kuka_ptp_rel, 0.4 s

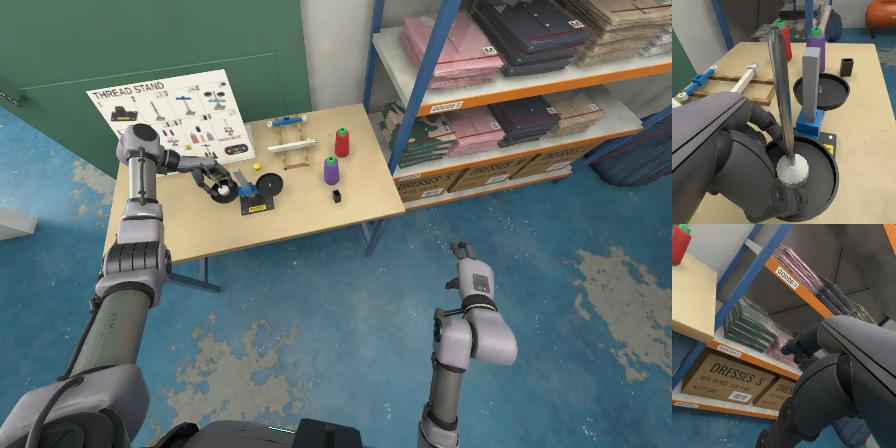R joints -22 1 137 -5 -53 4, 408 -290 119, 42 -6 -90, 90 -4 43, 96, tips 15 -12 123, 26 105 124, 5 106 125, -11 40 66, -27 38 59. L joints 44 35 54 68 -97 -37, 554 443 110, -30 -36 -88, -82 56 5, 24, tips 16 -19 124, 23 -74 126, 5 -43 69, -11 -41 61, -27 -39 55. Torso joints 369. Base. Head 9 67. Camera 218 9 739, 39 6 -92, 16 -99 0

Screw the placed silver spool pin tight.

R: PTP_REL {A1 0.02, A2 0.11, A3 -0.02, A4 0.01, A5 0.00, A6 0.10}
L: PTP_REL {A1 -18.74, A2 6.67, A3 25.63, A4 2.02, A5 18.87, A6 32.41}
L: GRIP(24.0)
L: SET_thumb({thumb_x -1.1, thumb_y -0.4, thumb_z 0.0})
L: SET_middle({middle_x 0.0, middle_y -0.2, middle_z 2.7})
L: SET_ring({ring_x 0.1, ring_y 0.5, ring_z 1.9})
L: SET_little({little_x 0.1, little_y 0.4, little_z 1.6})
